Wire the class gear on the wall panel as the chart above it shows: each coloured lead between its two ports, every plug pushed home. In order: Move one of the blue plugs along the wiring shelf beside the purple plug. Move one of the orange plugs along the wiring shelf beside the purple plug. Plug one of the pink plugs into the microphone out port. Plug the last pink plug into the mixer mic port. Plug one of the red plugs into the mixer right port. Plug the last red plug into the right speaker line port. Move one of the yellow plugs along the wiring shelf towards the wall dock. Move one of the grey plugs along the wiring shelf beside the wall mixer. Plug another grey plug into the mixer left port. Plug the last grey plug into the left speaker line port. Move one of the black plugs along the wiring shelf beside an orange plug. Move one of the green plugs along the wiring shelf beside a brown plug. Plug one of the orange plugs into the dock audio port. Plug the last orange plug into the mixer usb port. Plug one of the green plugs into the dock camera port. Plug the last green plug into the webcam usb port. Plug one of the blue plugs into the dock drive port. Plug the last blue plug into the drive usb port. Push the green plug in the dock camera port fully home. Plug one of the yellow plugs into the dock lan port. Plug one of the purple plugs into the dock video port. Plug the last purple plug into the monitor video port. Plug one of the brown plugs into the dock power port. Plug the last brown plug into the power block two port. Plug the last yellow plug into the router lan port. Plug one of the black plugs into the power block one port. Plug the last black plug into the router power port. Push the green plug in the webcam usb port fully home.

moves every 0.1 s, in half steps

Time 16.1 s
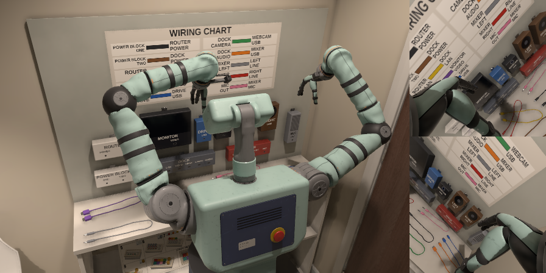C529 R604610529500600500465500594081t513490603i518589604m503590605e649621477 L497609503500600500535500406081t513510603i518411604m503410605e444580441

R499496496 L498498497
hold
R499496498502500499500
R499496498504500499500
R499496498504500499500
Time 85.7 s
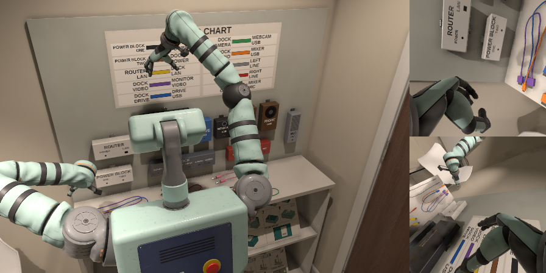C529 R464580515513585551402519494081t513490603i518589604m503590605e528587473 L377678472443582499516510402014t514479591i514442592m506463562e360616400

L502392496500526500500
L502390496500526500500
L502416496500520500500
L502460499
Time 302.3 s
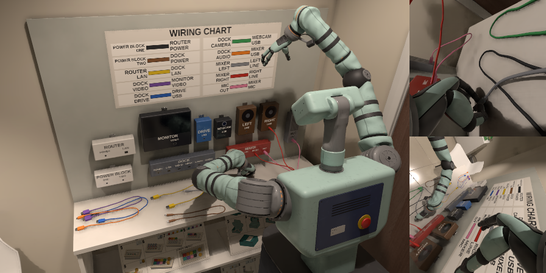C529 R574580553512585552402518492081t513490603i518589604m503590605e640586512 L555730562487593535406500465000t515470590i516454591m506462553e502673479

L499508503t501492497i502509494
L500504500
Lt501490496i502510493
Lt502488495i503512492
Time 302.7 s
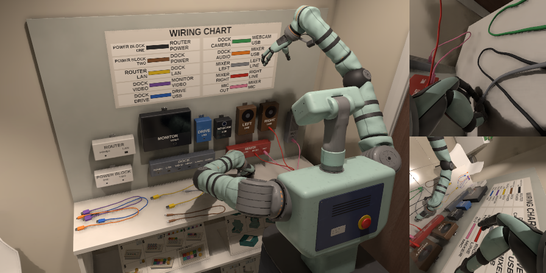C529 R574580553512585552402518492081t513490603i518589604m503590605e640586512 L555731563487593535406500465000t515470590i516454591m506462553e503673480

Lt502486493i503513490
Lt502485493i503514490
Lt503484491i504515488
Lt503483491i504516488
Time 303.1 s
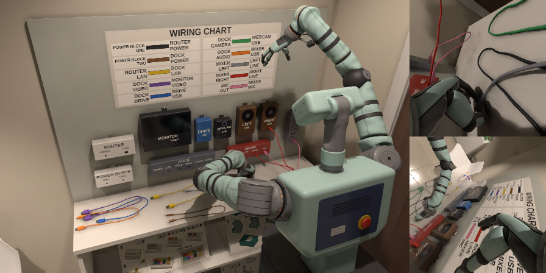C529 R574580553512585552402518492081t513490603i518589604m503590605e640586512 L555732563487593535406500465000t515470590i516454591m506462553e503673480

L501498497
L502488499t502483491
L502476499
L504462499t502486493i504514489
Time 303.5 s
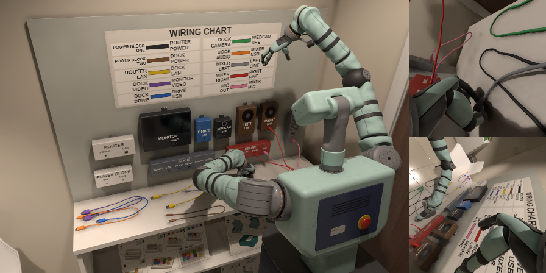C529 R574580554512585552402518492081t513490603i518589604m503590605e640586512 L555730563487593535406500465000t515470590i516454591m506462553e502672480

L506452501t501490496i503511492m500500499
L506444505t501494498i502508495
L508438509497502499500t500494498
L510442510
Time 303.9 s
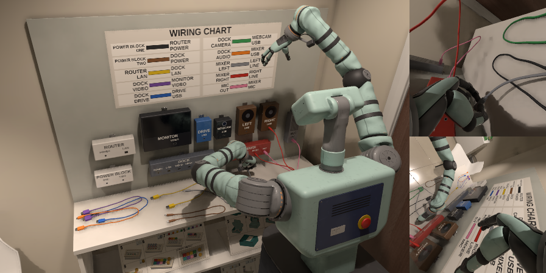C529 R574580553512585552402518492081t513490603i518589604m503590605e640586512 L557718564487593535406500465000t515470590i518454591m506462552e501666482

L507448510i499508494
L506458508
L505468504
L503482501
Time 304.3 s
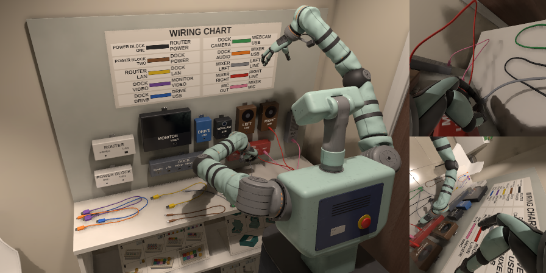C529 R574580553512585552402518492081t513490603i518589604m503590605e640586512 L558710566487593534406500466000t514470590i516454591m506462552e502661484

hold
hold
L498500501
L497504507
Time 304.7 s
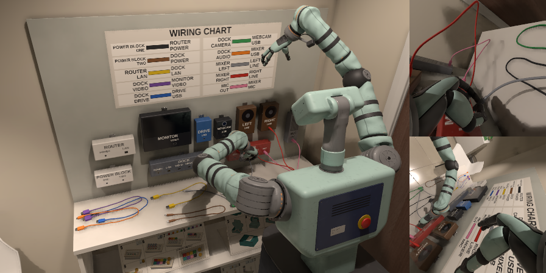C529 R574580553512585552402518492081t513490603i518589604m503590605e640586512 L558709567488593534406500466000t515470590i516454591m506462552e503661484

L497504507
L496500505
L498496504
L499496503
